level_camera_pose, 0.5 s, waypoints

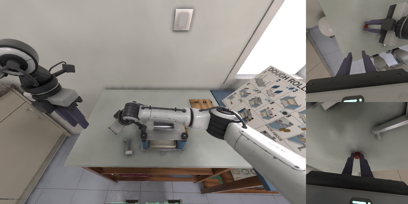R -203 505 306, -49 82 29, -51 0 -86, 21. L -290 349 219, 0 100 0, 98 0 -19, 37. Base. Head 0 46. Camera 526, 0 72 70, 100 0 0
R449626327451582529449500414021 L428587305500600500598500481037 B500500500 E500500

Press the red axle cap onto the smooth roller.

R450622326450582528448497415000 E499500
